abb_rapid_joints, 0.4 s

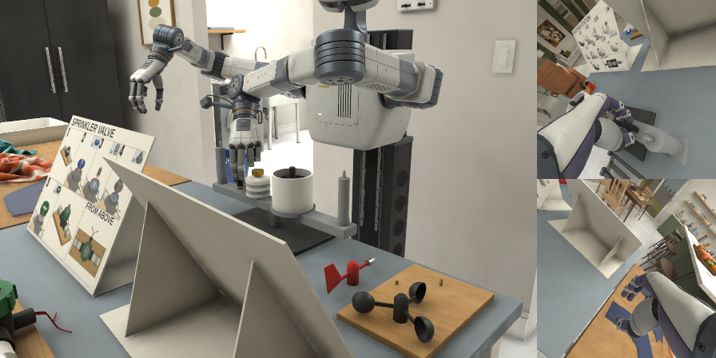R joints 123 78 -102 108 -91 72 -158, 520 -376 253, 0 0 -100, 98 17 0, 37, tips 15 21 124, 24 73 125, 7 73 125, -10 40 66, -22 39 59. L joints 105 4 -104 102 79 -104 141, 481 -13 113, 0 0 -100, -68 -73 0, 15, tips 15 -32 125, 23 -62 126, 6 -62 125, -10 -40 66, -21 -40 59. Torso joints 605. Camera 1124 820 417, -63 -72 -29, -74 67 -3
T_ROB_R: MoveAbsJ [122.7,77.6,-102.0,108.3,-90.6,72.3,-158.1], vmax, fine, tool0;
T_ROB_R: g_MoveTo 37.5;
T_ROB_R: Set_thumb [15.0,20.6,124.1];
T_ROB_R: Set_index [23.6,72.8,125.4];
T_ROB_R: Set_middle [6.7,73.2,125.2];
T_ROB_R: Set_ring [-9.6,40.3,65.6];
T_ROB_R: Set_little [-21.5,39.4,59.1];
T_ROB_L: MoveAbsJ [104.9,4.4,-104.1,101.9,79.3,-103.9,141.2], vmax, fine, tool0;
T_ROB_L: g_MoveTo 14.7;
T_ROB_L: Set_thumb [15.2,-32.2,124.7];
T_ROB_L: Set_index [23.3,-61.6,125.6];
T_ROB_L: Set_middle [6.4,-62.1,125.2];
T_ROB_L: Set_ring [-9.7,-40.1,66.0];
T_ROB_L: Set_little [-21.4,-39.5,59.2];
Set_torso [604.9];

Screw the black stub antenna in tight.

T_ROB_R: MoveAbsJ [122.7,77.5,-102.1,108.3,-90.7,72.2,-158.1], vmax, fine, tool0;
T_ROB_R: Set_thumb [14.4,20.0,124.2];
T_ROB_R: Set_index [24.4,73.5,125.4];
T_ROB_R: Set_ring [-9.6,41.1,65.6];
T_ROB_R: Set_little [-21.3,39.4,59.1];
T_ROB_L: MoveAbsJ [107.0,13.0,-106.0,113.6,66.9,-88.7,117.7], vmax, fine, tool0;
T_ROB_L: g_MoveTo 0.0;
T_ROB_L: Set_thumb [15.4,-41.7,121.9];
T_ROB_L: Set_index [23.0,-56.2,124.3];
T_ROB_L: Set_middle [6.4,-57.8,123.9];
T_ROB_L: Set_ring [-9.7,-40.1,64.0];
T_ROB_L: Set_little [-21.3,-39.5,57.7];
